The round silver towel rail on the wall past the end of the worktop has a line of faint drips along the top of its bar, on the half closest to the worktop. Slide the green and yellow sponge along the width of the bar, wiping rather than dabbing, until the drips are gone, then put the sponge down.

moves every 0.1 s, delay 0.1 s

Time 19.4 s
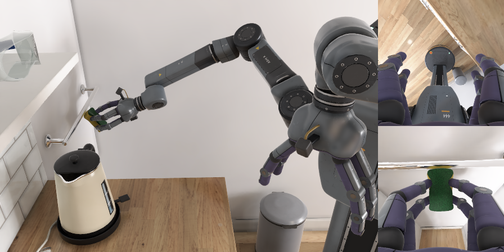C530 R405667555407536501501500600034t522472676i522526676m478528676r478471676e556588550 L554603363500600500429500570151t522588676i522412676m478412676r478588676e652558325

R540491478497505492500r500508498e550513514
R540490469496506489500t500506498i500492498m500491498r500510498
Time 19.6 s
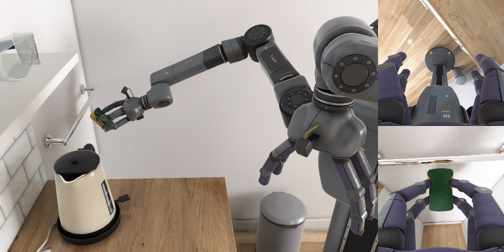C530 R413665552409541503504502600034t522472676i522526676m478528676r478471676e566590553 L555603363500600500429500570151t522588676i522412676m478412676r478588676e652558325

R536490462496507488500t500507498i500491498m500489498r500511498
R532492458497507488500i500489497m500488497r500512497e521501501
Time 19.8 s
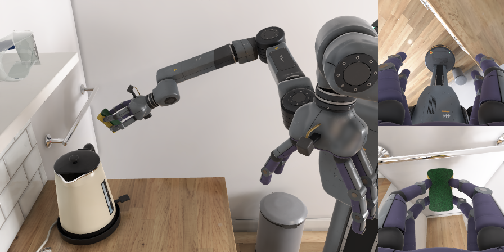C530 R423663545413548506510504599034t522473676i522526676m478528676r478472676e576592555 L555603364500600500429500570151t522588676i522412676m478412676r478588676e652558325

R530492457496507488500t500508498i500488497m500487497r500512497e512501500
R529492457496507488500i500488496m500487496r500513496e506495499
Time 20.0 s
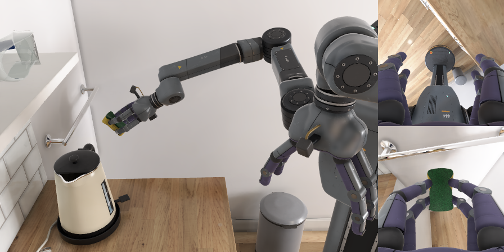C530 R430662536417556510515505599033t522473676i522525676m478527676r478473676e581593556 L555603363500600500429500570151t522588676i522412676m478412676r478588676e652558325

R527492455496507488500t500508497e497490497
R526493454496507487500t500508497i500489496e491489497
